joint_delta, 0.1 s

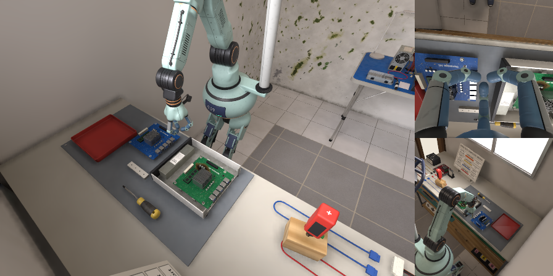R joints -9 16 116 -3 40 -54, 399 63 84, -1 -1 -100, 42 91 -1, 12, tips 0 -14 132, 12 7 132, -12 7 132. Torso joints 261. Base. Camera 823 570 703, -54 -44 -72, -61 79 -3

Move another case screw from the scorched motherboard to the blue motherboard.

R427529454491525603499t500501500i500500500m500500500 B500500500
